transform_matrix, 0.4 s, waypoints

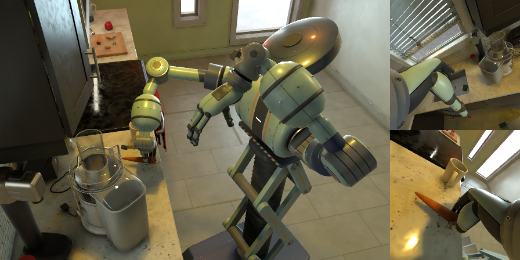R 459 -313 918, 1 1 -100, -50 -87 -1, 24, tips 16 26 124, 22 65 126, 4 65 125, -12 65 122. L 432 179 1448, 0 0 -100, -100 0 0, 96, tips 15 12 123, 21 -106 124, 4 -106 125, -13 -107 122. Camera 793 770 2025, -36 -68 -64, -89 46 1
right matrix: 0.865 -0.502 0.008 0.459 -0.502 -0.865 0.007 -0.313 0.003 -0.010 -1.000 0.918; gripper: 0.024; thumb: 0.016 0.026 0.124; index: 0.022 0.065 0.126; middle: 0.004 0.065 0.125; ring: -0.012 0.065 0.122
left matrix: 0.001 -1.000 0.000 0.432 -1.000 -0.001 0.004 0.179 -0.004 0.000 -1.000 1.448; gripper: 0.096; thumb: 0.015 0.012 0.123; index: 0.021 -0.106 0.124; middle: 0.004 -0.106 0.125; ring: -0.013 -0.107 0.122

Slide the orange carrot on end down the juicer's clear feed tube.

right matrix: 0.620 -0.737 0.269 0.466 -0.779 -0.619 0.100 -0.276 0.093 -0.272 -0.958 1.045; gripper: 0.009; thumb: 0.016 0.051 0.116; index: 0.021 0.050 0.121; middle: 0.005 0.058 0.123; ring: -0.012 0.060 0.121
left matrix: 0.001 -1.000 0.001 0.432 -1.000 -0.001 0.003 0.179 -0.003 -0.001 -1.000 1.448
